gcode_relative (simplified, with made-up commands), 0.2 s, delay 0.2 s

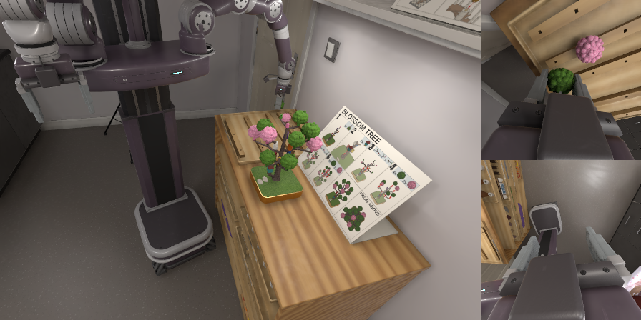R 323 -255 387, 0 0 -100, 0 -100 0, 94. L 53 646 84, 0 2 -100, 63 -78 -2, 49. Base. Camera 972 -174 701, -64 42 -65, 50 86 6

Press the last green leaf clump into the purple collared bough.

T2 G91 G1 X15.0 Y-32.5 Z30.2 A-0.1 B0.3 C-1.8 S39.1
